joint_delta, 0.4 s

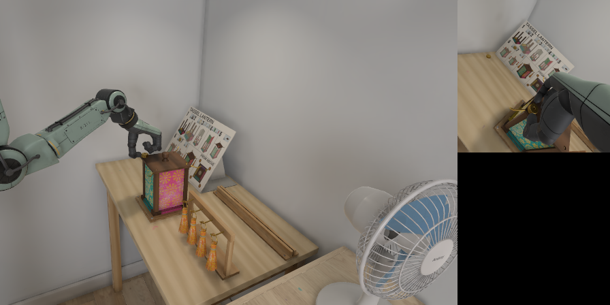R joints -40 -2 114 -8 -74 12, 458 308 195, 4 2 -100, 88 47 4, 17, tips 22 31 129, 23 82 130, 8 52 89, -13 49 79. Torso joints 819. Base. Camera 340 -715 660, 37 84 -39, 93 -36 10

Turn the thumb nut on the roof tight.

R598523470743485142501t500500500i500500500m500500500r500500500 B500500500
